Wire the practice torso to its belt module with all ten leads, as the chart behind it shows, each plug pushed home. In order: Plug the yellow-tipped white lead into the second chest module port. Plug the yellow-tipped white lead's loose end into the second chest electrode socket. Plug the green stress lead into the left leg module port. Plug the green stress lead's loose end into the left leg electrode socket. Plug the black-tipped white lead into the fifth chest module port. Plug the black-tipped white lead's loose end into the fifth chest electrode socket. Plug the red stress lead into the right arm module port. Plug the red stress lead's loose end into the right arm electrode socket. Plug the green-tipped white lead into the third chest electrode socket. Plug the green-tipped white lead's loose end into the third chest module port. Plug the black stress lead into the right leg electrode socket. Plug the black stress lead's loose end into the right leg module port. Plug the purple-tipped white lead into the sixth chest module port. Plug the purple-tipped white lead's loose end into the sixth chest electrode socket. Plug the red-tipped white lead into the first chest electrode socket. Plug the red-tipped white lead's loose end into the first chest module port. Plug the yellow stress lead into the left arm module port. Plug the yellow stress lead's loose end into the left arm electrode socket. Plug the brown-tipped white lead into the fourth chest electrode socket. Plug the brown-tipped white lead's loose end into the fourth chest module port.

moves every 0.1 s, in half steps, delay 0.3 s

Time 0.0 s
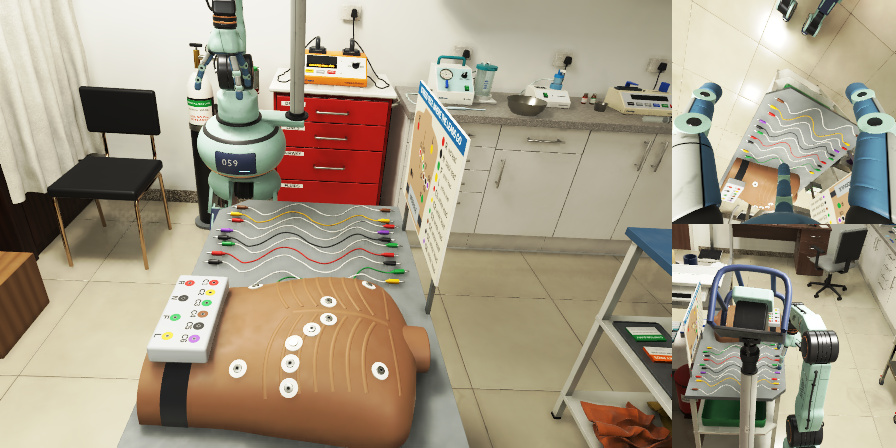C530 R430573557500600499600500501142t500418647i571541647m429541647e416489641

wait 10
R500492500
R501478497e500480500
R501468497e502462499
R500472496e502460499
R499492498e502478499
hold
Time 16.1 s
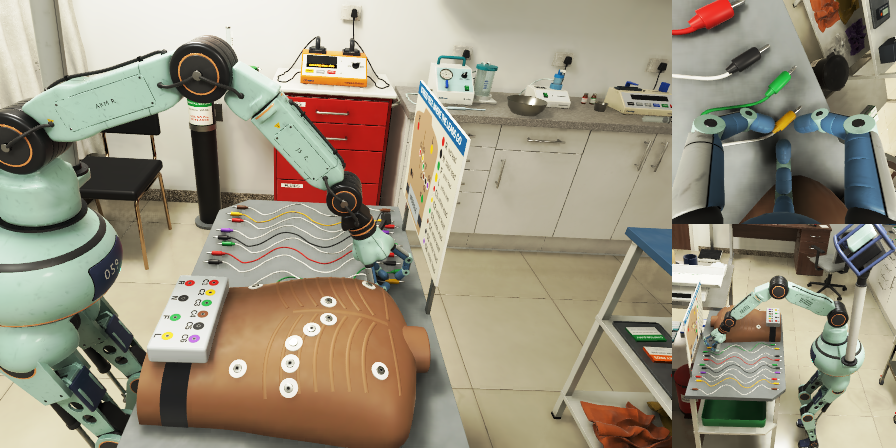C530 R540652454550587500544475414025t500480633i518510633m482510632e443541454

R500500500
Rm500501501
hold
Rt500499500
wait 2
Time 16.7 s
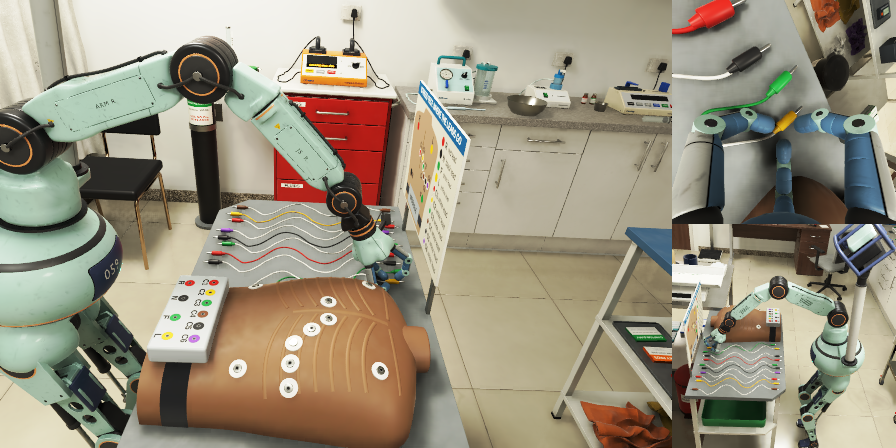C530 R539652454550587500544475414024t500480632i518510633m483511633e443541454

R498498501m499499500
R498498504
R498500504
R498502504
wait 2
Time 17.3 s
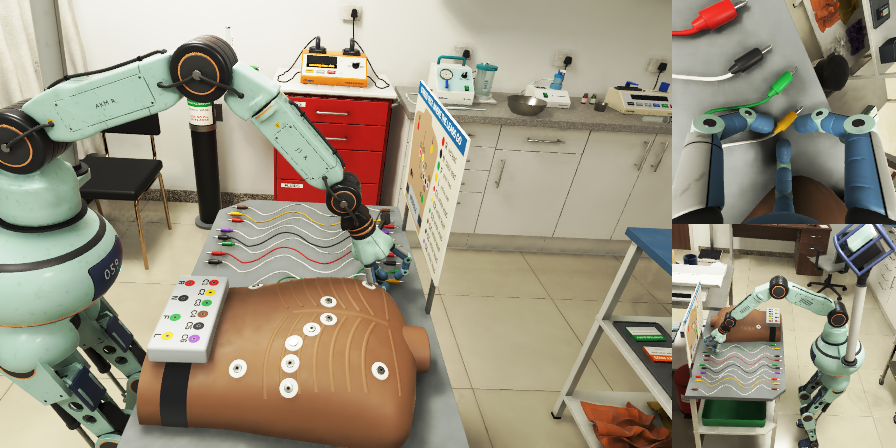C530 R539652454550587500544475414025t500479632i518510633m482510633e442540455

hold
R500502500t500505500i496497500m505498500
R500504500
R500504500i496497500m504498500
R500506500t500504500i495497500m504497500
Ri495498500m504497500
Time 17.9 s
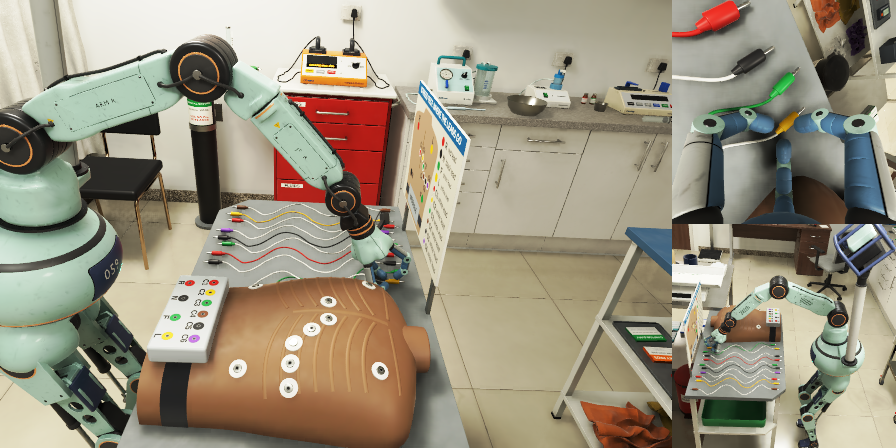C530 R539652455550587500544475414023t500480632i517510633m483510633e442540455

R500508500t500504500i495497500m504497500
Rt500504500m504497500
Rt500504500i495497500m505498500
Rt500499500m501500500
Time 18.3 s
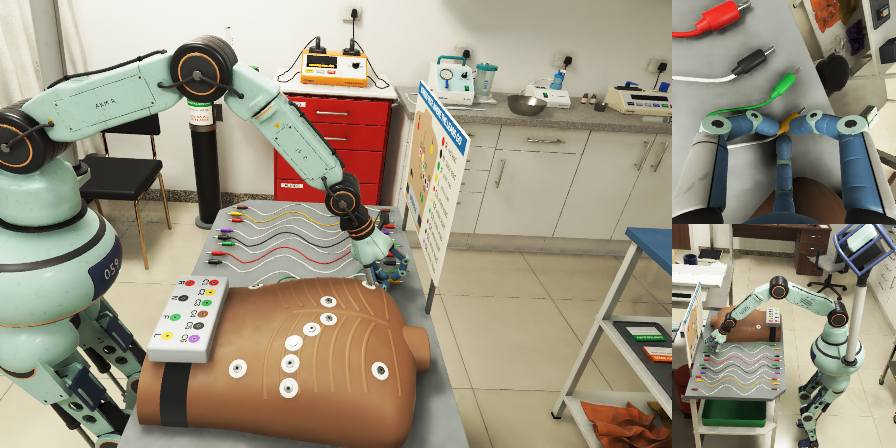C530 R539652455550586500544475414012t500486632i513507633m488507633e443541455

Ri497498499m500500499
Rt500503498i495498497m504497497
Rt500505498i493497496m506496496
hold
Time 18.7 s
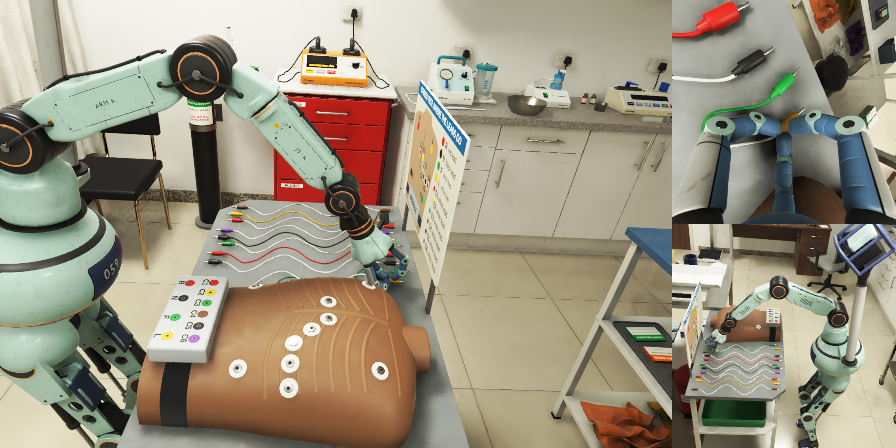C530 R539652455551586500544475414008t500488633i513507634m491505634e443540455

R500506500t500505497i493496496m507495495
R502498499500500500500t500507495i492495495m510493492
R502488499t500508495i491495495m511492491
R502478499i495497497m509493492
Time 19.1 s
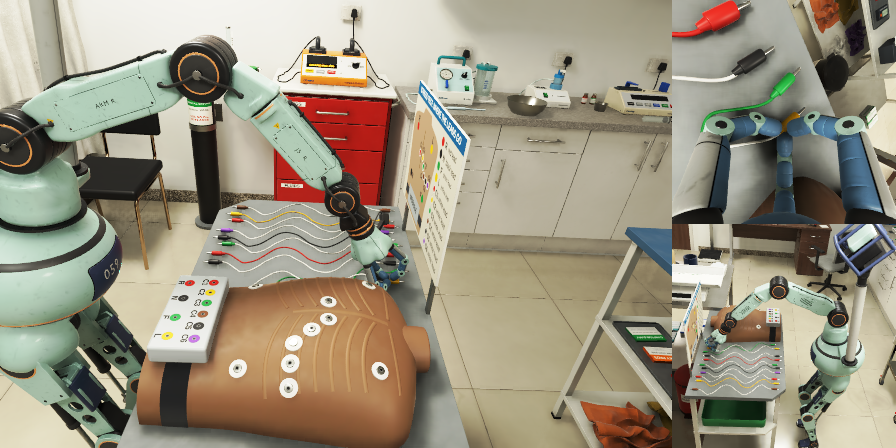C530 R539652455550586500544475414006t500489633i510506631m492506633e443541455

R500476500t500505497i496499498m507495494
R500476500
R500476500
R500480500
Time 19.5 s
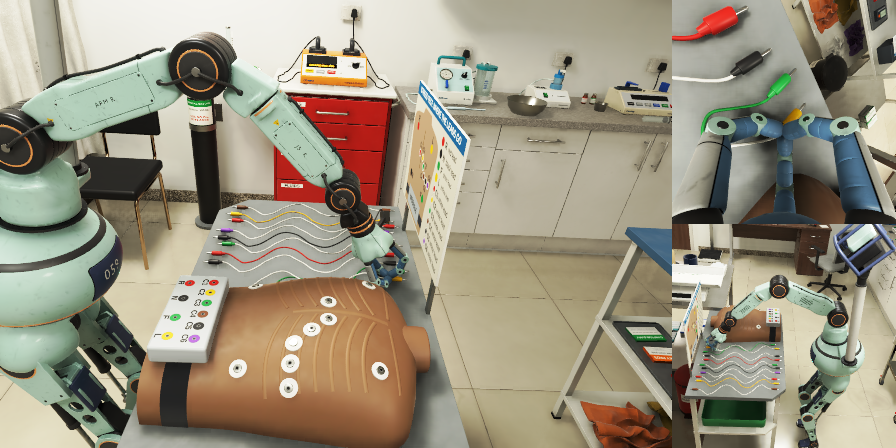C530 R539650455551586500544475414001t500491632i507503629m493505632e442539455

R500488500
hold
hold
hold
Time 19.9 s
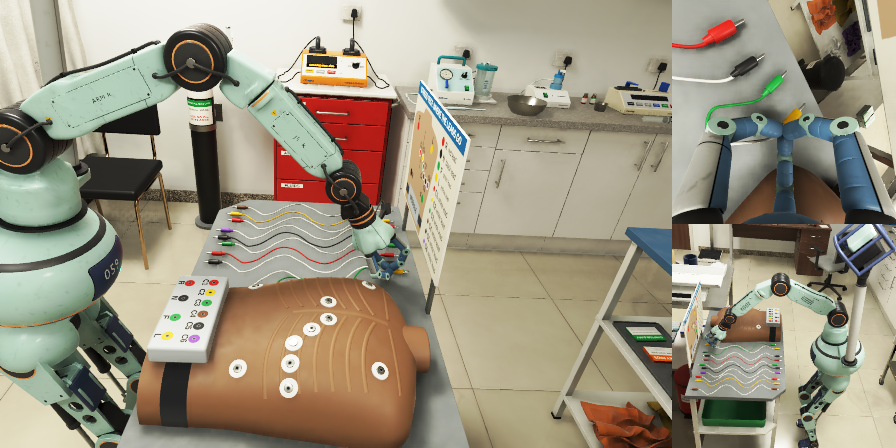C530 R539645455551586500544475414001t500491632i507503629m493505632e440536455

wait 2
R497480499
R492458495
R482444490499500506500
R473434484497500514500
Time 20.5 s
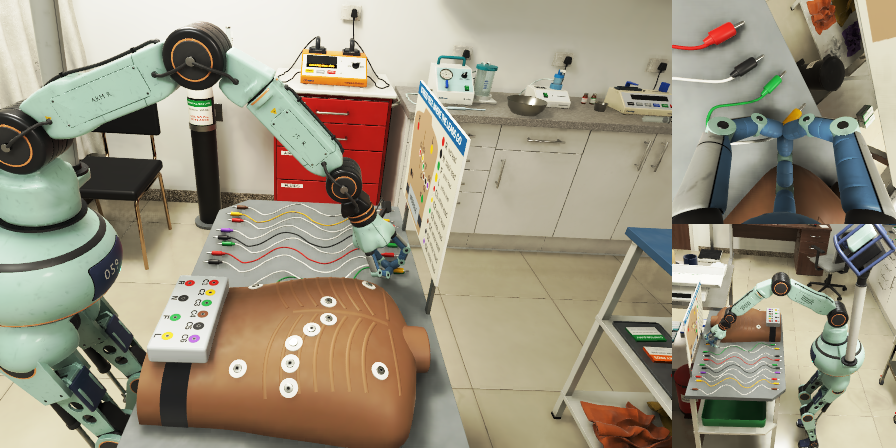C530 R539644455550586500544475414001t500491632i507503629m493505632e440535455

R461428475496500524500i496498498m508494494
R448426469497500530500t500506496i494498497m509493493
R437430463495500534500t500507496i493497496m510493492
R431436460494498539500t500508495i493497495m511492491
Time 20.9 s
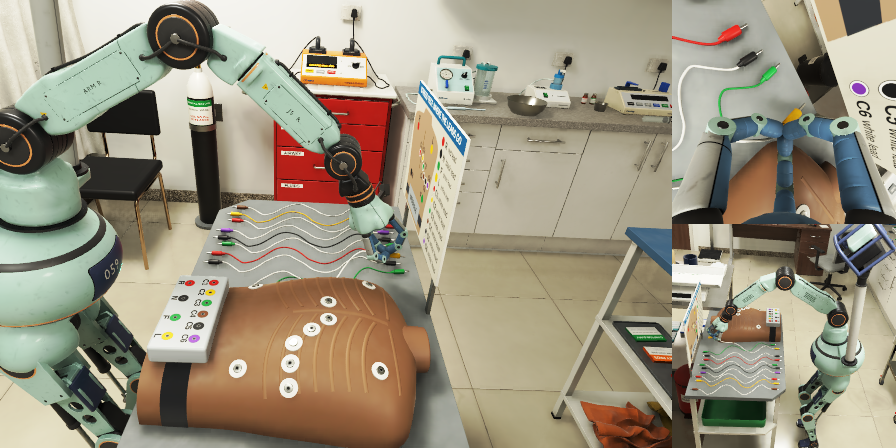C530 R534631452545589499545476414001t500491632i507503629m493505632e435527454

R428442455493498542500
R427446454492500545500i492496495
R425454455492500547500
R421458452491500550500
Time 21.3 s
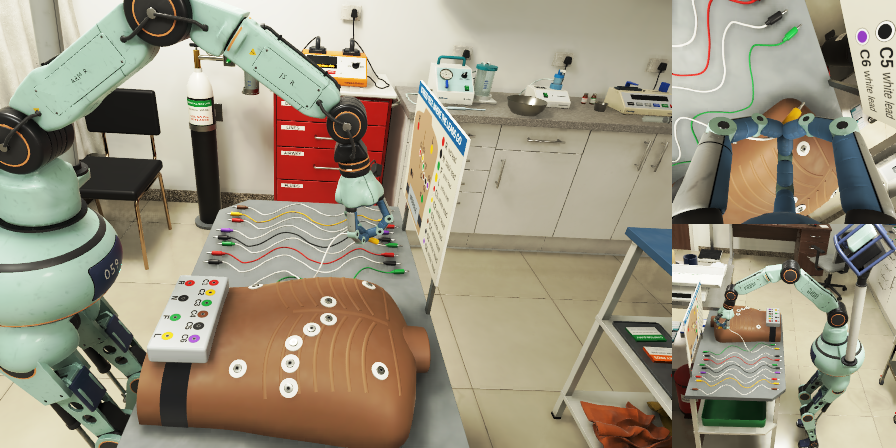C530 R519616444520598496551486415000t500491632i506503630m494505633e429518451

R421462452491498550500
R418464452491498550500
R417468450493500549500
R415472449493500549500
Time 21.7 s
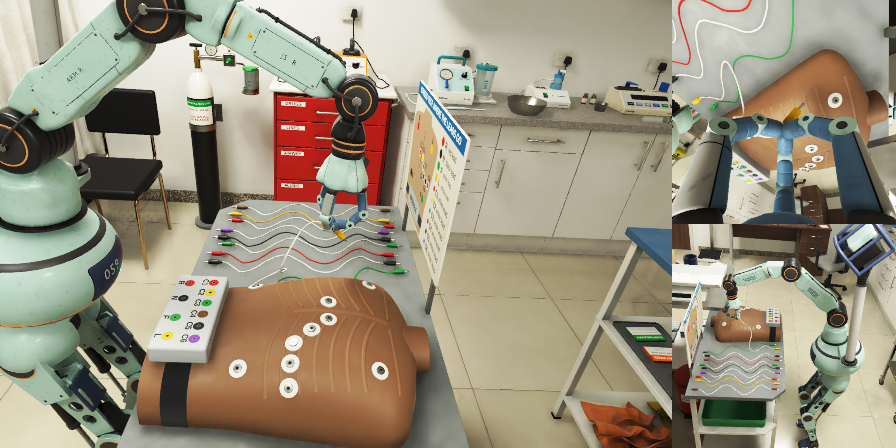C530 R502606433487599490554498416000t500491632i507503630m494505633e428516449

R416476451492498547500
R416478451492498545500
R415480449493500542500
R414486448492500540500
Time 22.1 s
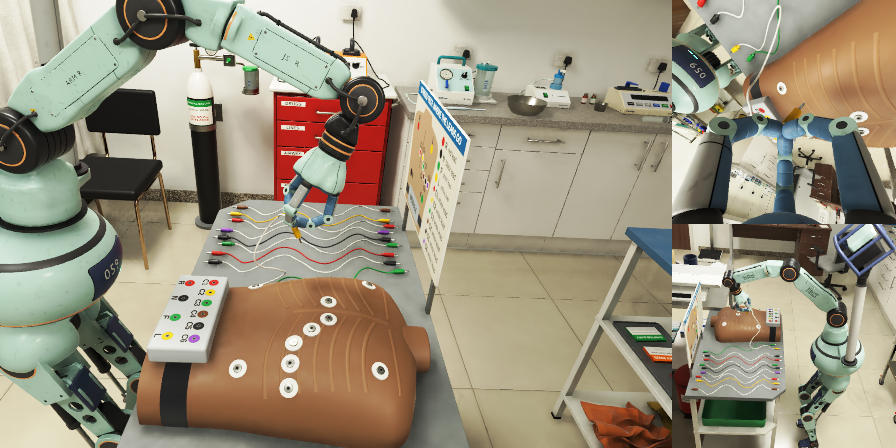C530 R482599422454588485553513416000t500491632i507503630m494505633e429518445

R415494449493498535500
R417506453495498529500
R432528462497500521500
R454550475498500513500
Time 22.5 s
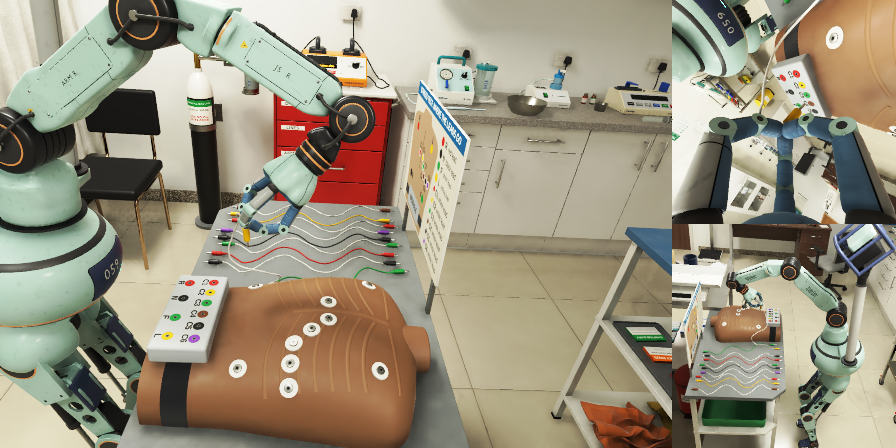C530 R463595411431570480548523416000t500491632i507502630m494505633e428518441

R476556484t500507495i493497495m510493492
R491554494499500503500t500508495i492497495m511492491
R497544499t500507495i493497495m510493492
R500532500t500506497i495498497m508494494
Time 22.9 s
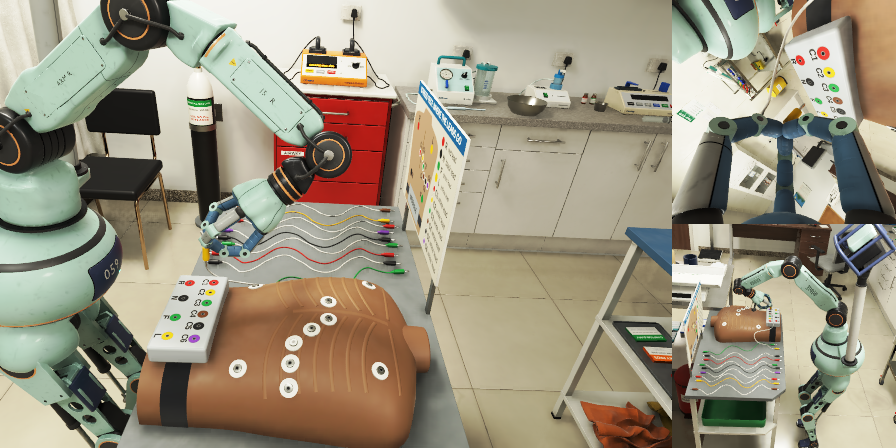C530 R450602404423560478546528415000t500491632i507502630m494505633e427518438

R500516500t500506496m508494493
hold
Ri494498496
hold
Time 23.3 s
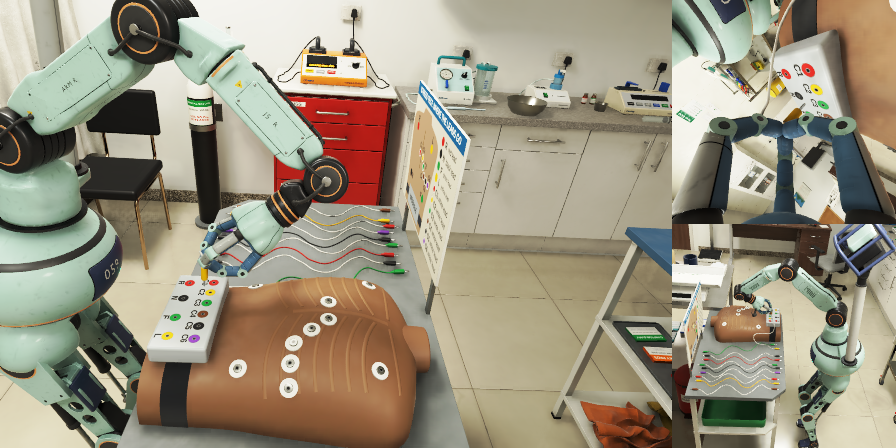C530 R449611403422559478545528415000t500491633i507503631m494505633e430522436

R500500500
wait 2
R503502501506500499500
R506504501513500499500
R507506503515500498500
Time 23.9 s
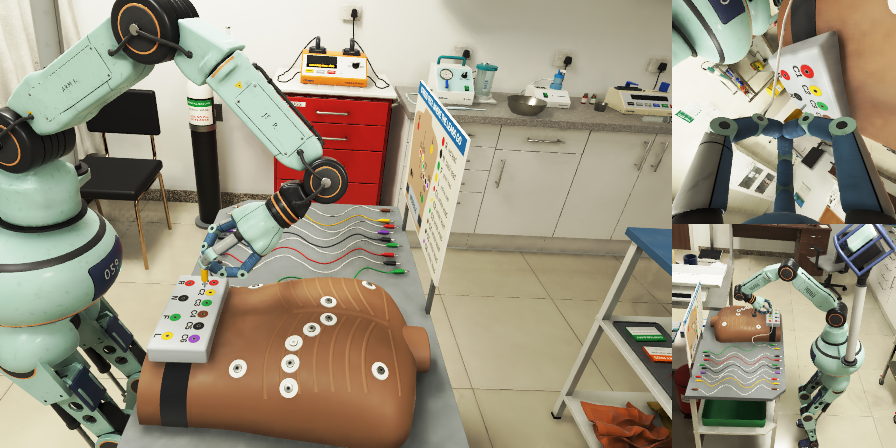C530 R449611403422559478545528415000t500491633i507503631m494505633e430522436

R507506503513500499500
hold
R500500500502500499500
hold
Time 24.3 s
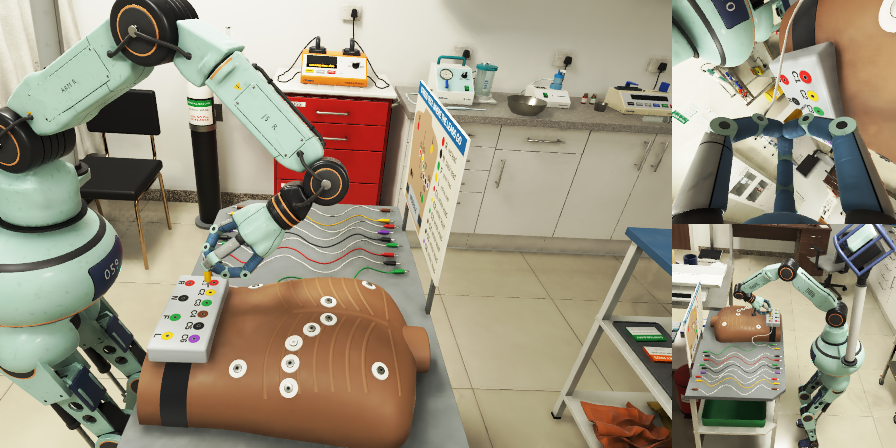C530 R450612404423562484546535418000t500491633i507503631m494505633e430523435

R500500500
hold
hold
hold
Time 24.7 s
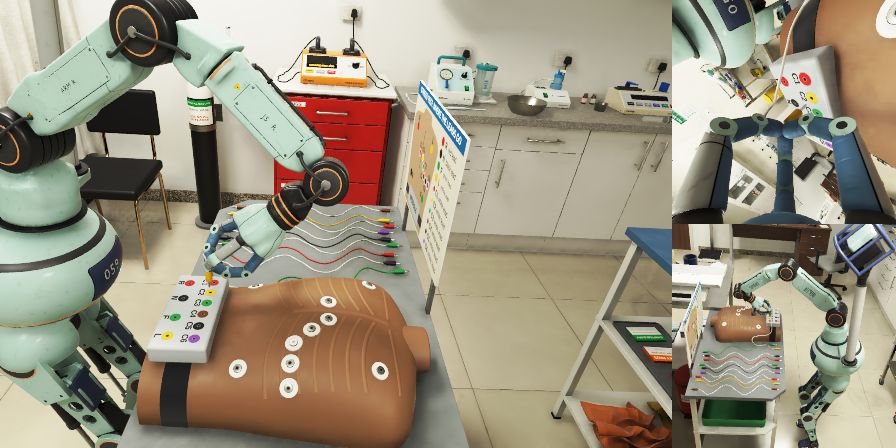C530 R451612404424563485546536419000t500491633i507503631m494505633e430523435

R501502502
R501506502
R504506502503500501500
R504506502
R502508503
R502508503
R501506502502500499500
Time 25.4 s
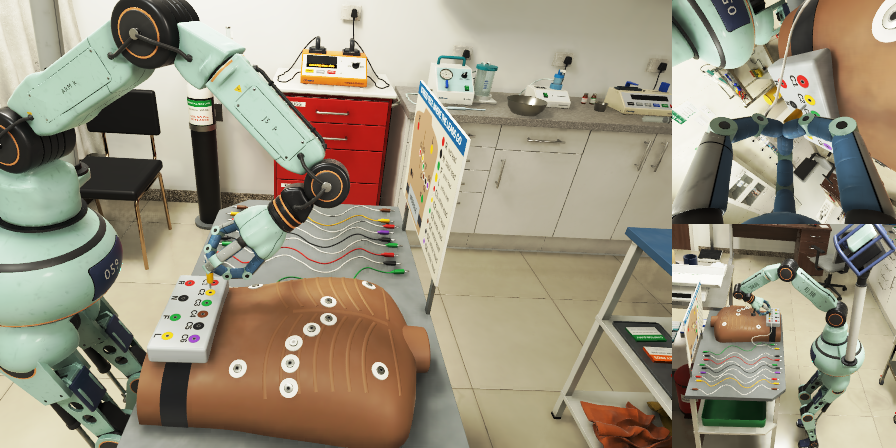C530 R451613405423563485546537419000t500491633i507503631m494505633e431524435

R499504498
R497504495
R497504495
R495502496
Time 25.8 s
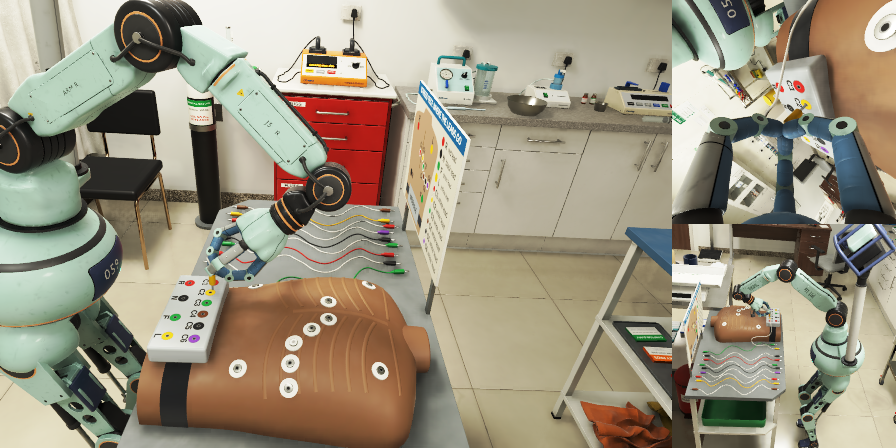C530 R451614405423563486546538419000t500491633i507503631m494505633e432525435

R495502496
R496502498
R498502497
R498502497
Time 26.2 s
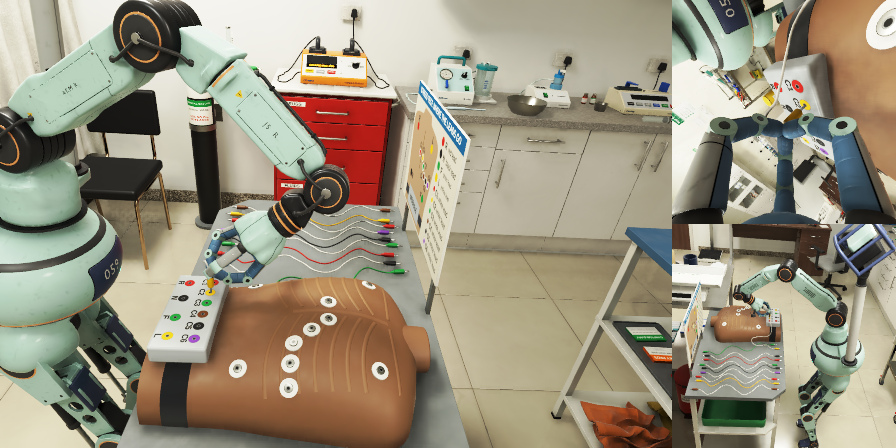C530 R451615404424563486546538420000t500491633i507503631m494505633e431525434

R499504498
R501504502
R502504503t500507496m509493493
R504506502t500507495i493497495m510493492
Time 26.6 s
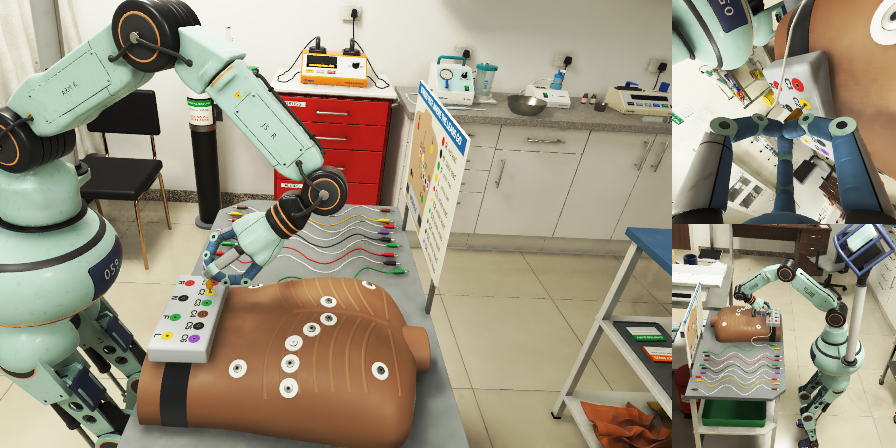C530 R450615404424563486546538420000t500491633i507503631m494505633e431525434

R504506502t500508494i492496494m511492490
R501506502t500509494i491496494
hold
hold
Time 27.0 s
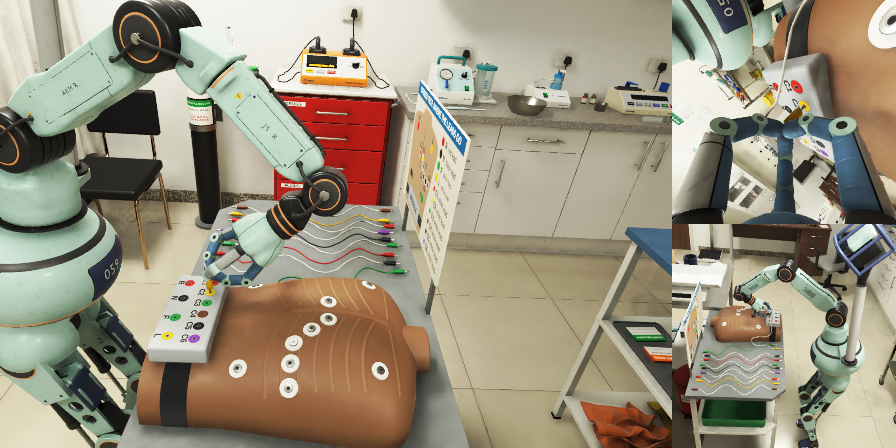C530 R450616404424563486546538420000t500491633i507503631m494505633e432525434

hold
R500506500
R500510500
R500512500
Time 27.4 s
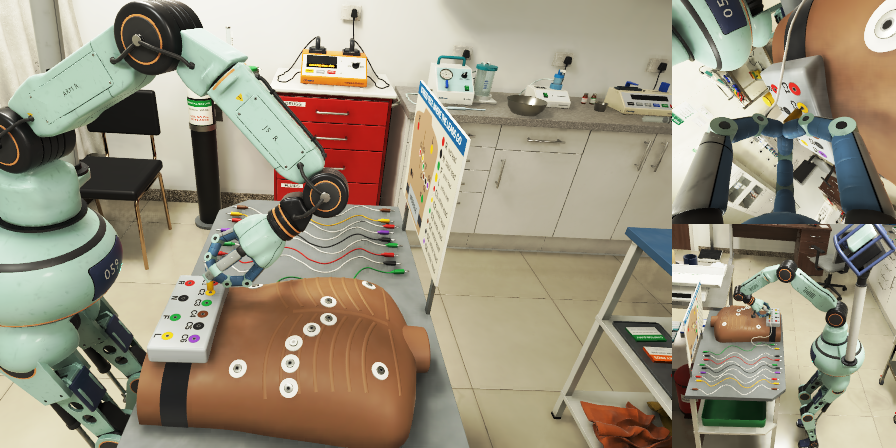C530 R451616404424563486546538420000t500491633i506503631m494505633e432525434

R497514499
R497516499
R499518498
hold
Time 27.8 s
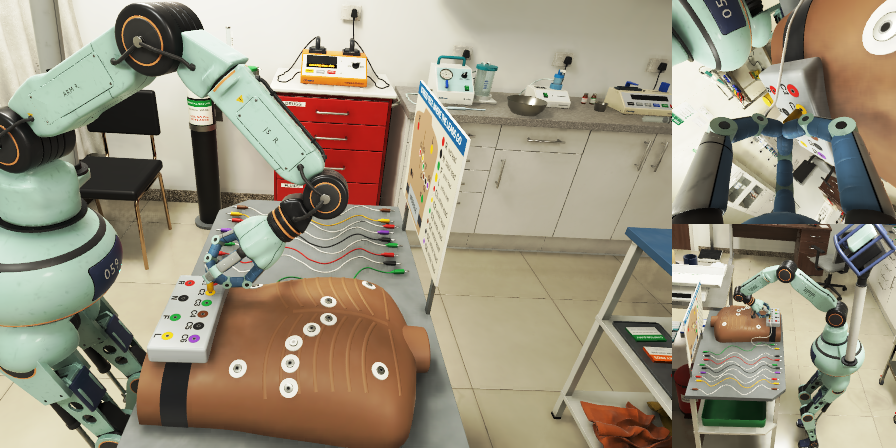C530 R451617404424563486546538420000t500491633i506502631m494505633e432526434

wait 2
R500506500t500508494i494498495m510494491
R500502500t500500497i501502498m502498495
Rt500492499i509506501m493504498
R501498502t500489501i511508503m489506500
R505480504504496500500t500490501m488506501
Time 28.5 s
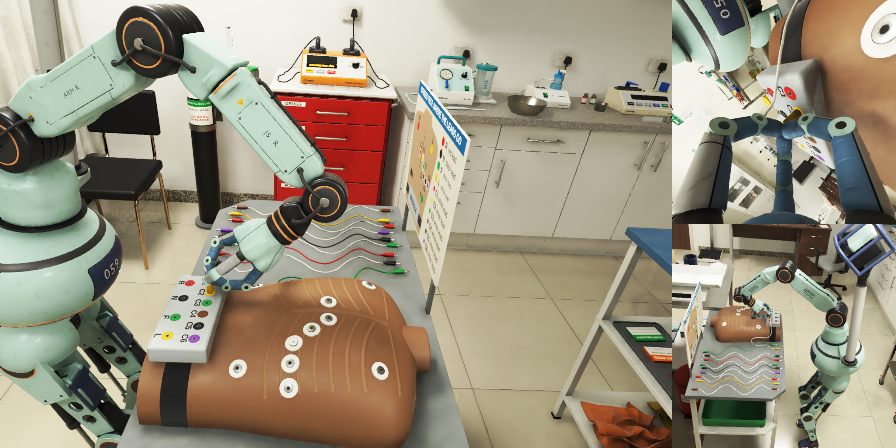C530 R450619404424563486546538420000t500491633i506502630m493504633e433527434

R509462506512490500500t500495501m493503502
R509456515526478500500
R509458525537466503500
R503472536542462503500m501500500
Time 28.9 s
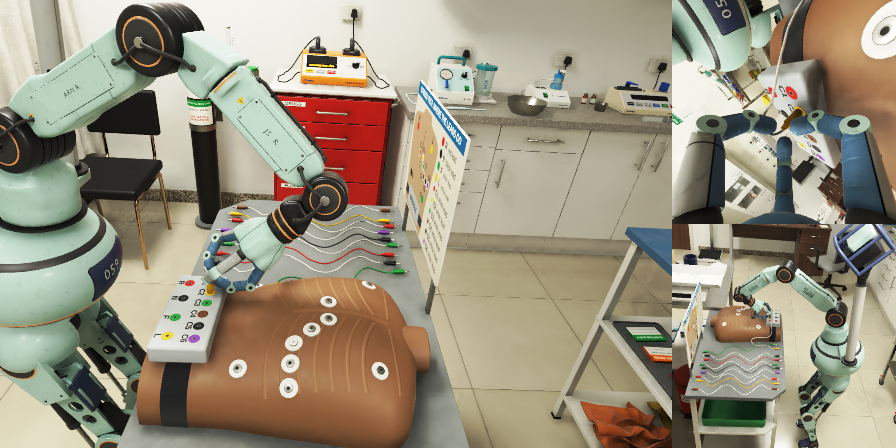C530 R451617404424563486547539421020t500481632i515509632m484509632e432526434

R498484539542462503500m501500500
R496494540542460503500
R495500538542460503500
R493504535542460503500
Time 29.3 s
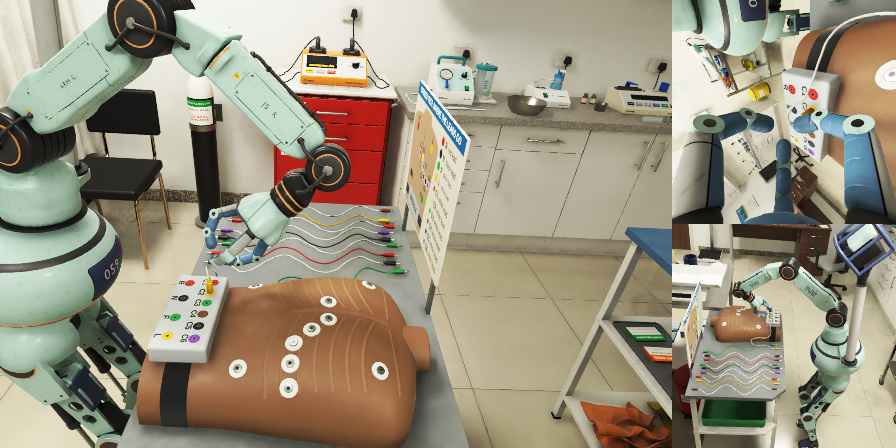C530 R452609410427566485562556445025t500479633i517510633m482510633e428519438

R492508533542460503500
R494510532542460503500
R494512532542458503500
R493512530539458502500
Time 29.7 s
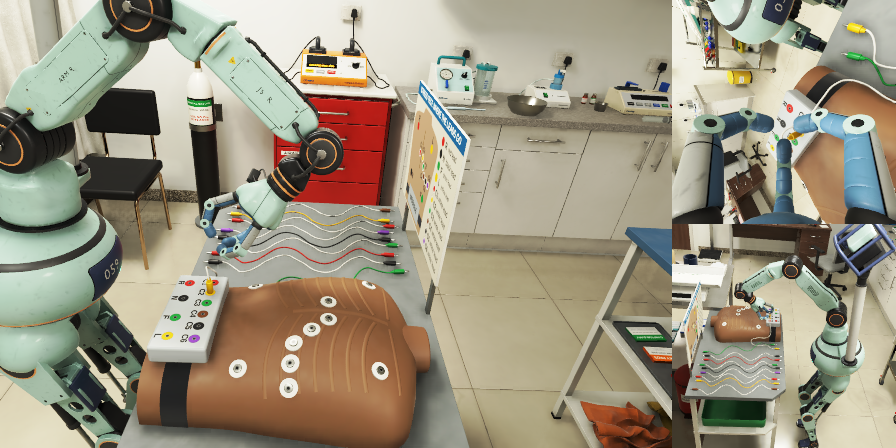C530 R451608418430570484572568486025t500479633i517510633m482510633e426515442

R492512529539458502500
R494514528539458502500
R492514526539458502500
R492516526539458502500
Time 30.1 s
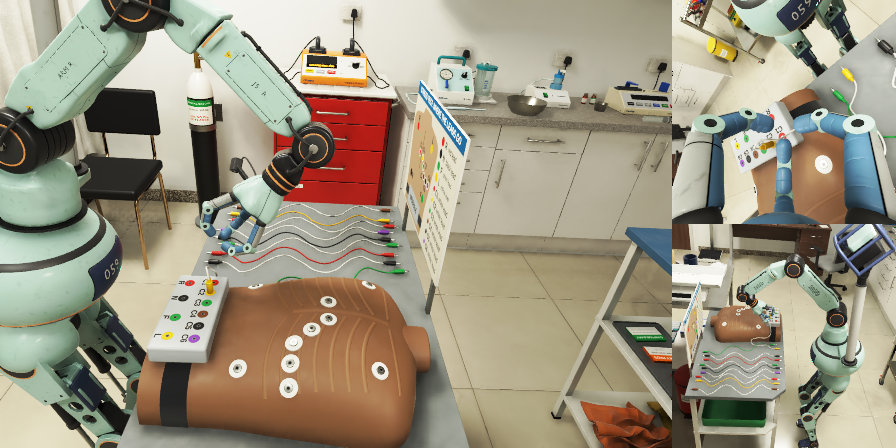C530 R450611425434573484568567530025t500479633i517510633m482510633e423512446

R492518526537456503500
R492518526536456501500
R494520525536456501500
R493522523536454501500
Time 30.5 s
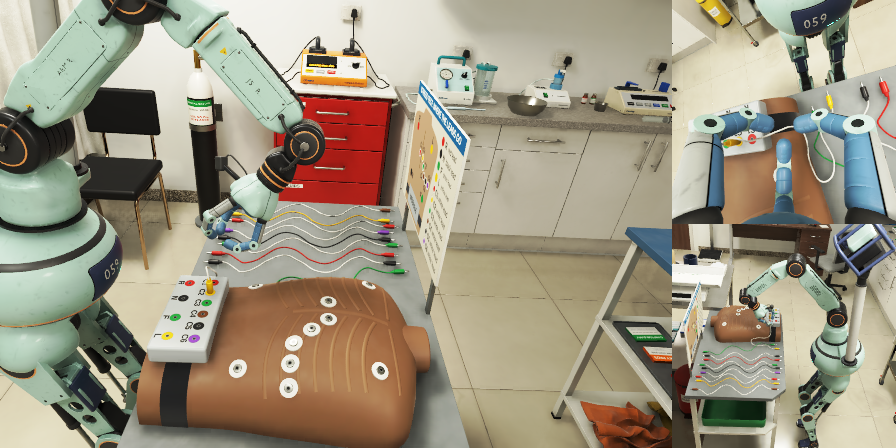C530 R449614431438577485550553568025t500479633i517510633m482510633e422510448

R493522523534454502500
R493522523534454502500
R490526522534454502500
R490528522534454502500
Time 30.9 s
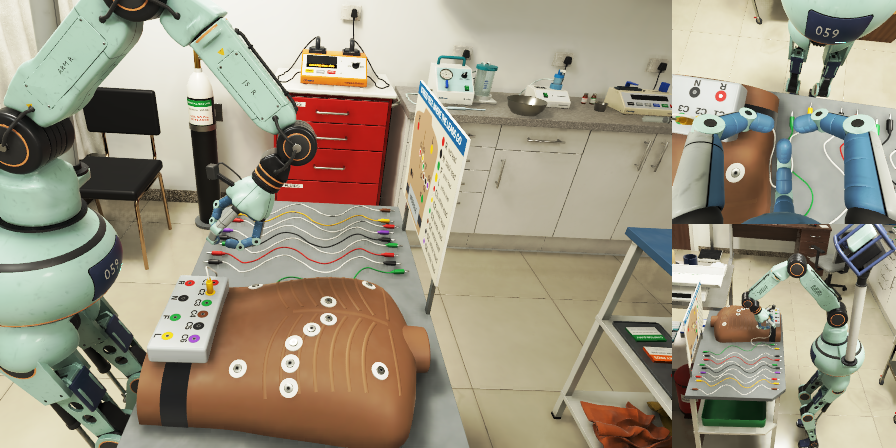C530 R447619436442580485521532593025t500479633i517510633m482510633e421509451

R492530521533454501500
R492534521533454501500
R489538521533452501500
R491544520533452501500
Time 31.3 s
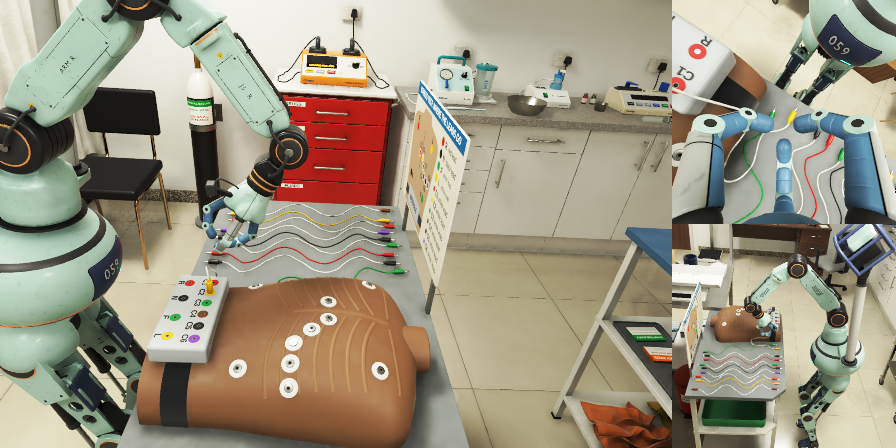C530 R445625442445583486485507599025t500479633i517510633m482510633e421509453

R490548518529456501500
R490552514521468499500
R487552510511482498500
R491542505504494500500
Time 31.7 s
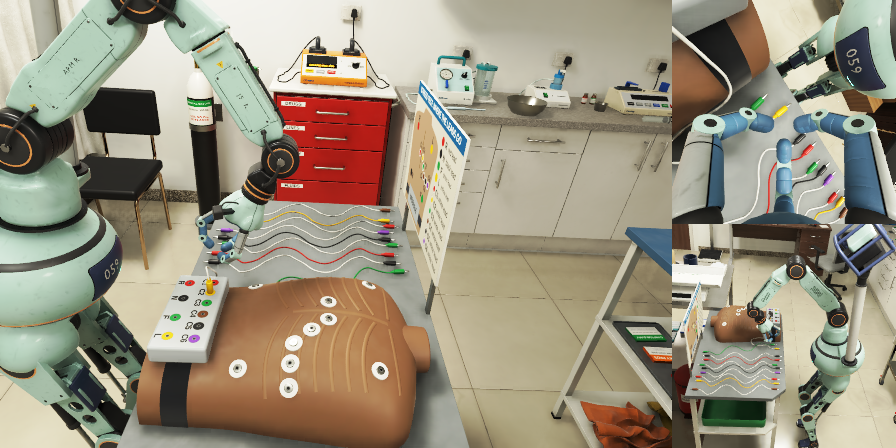C530 R444633446450585488451483586025t500479633i517510633m482510633e423511454

R494530501
R496516500
R497504499
hold
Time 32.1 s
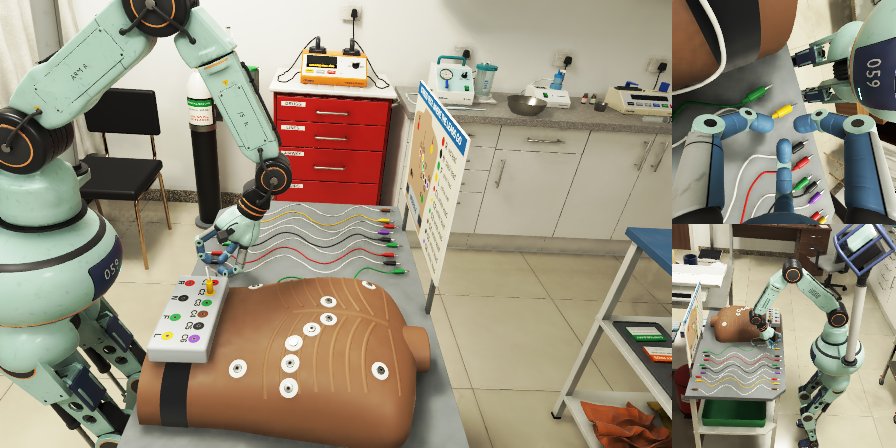C530 R441644449451587489438475574025t500479633i517510633m482510633e427516455

hold
hold
R496508500500498500500
R490518499
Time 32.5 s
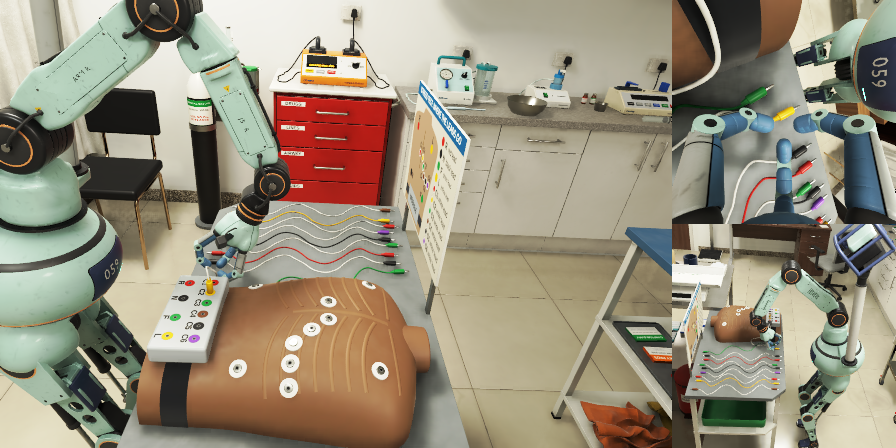C530 R441646448451587489438475574025t500479633i517510633m482510633e428517455

R492522498500498500500
R493522497
R496518498
R497514499
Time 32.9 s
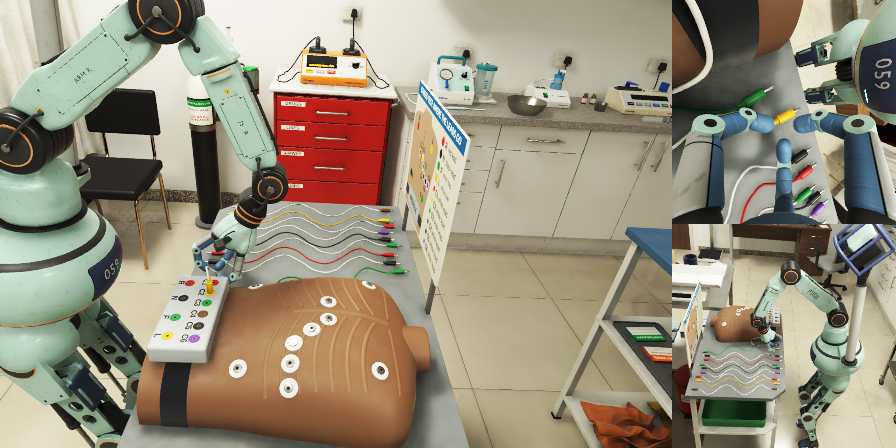C530 R439649448451587488437475574025t500479633i517510633m482510633e429517455

R500508500
hold
hold
hold
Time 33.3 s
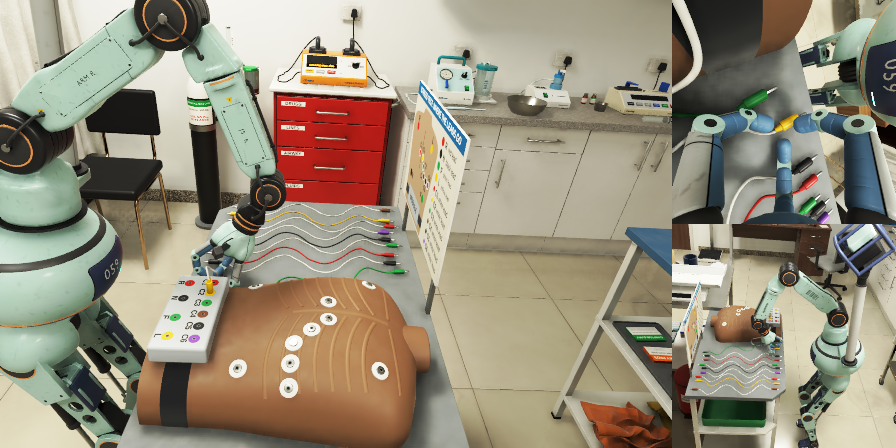C530 R439652448451587488437475574025t500479633i517510633m482510633e431520455

hold
R498502501499498498500
R498504501
R500506500
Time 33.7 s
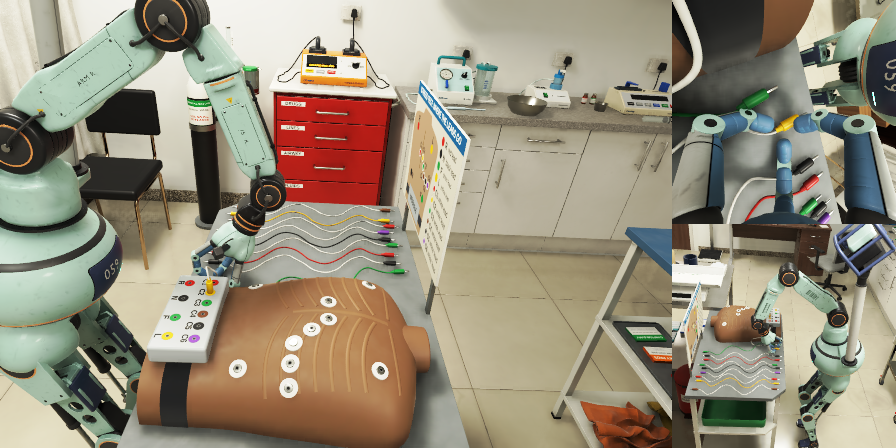C530 R439652448451587488437475574025t500479633i517510633m482510633e431520455

R500500500
Rm499500500
hold
hold
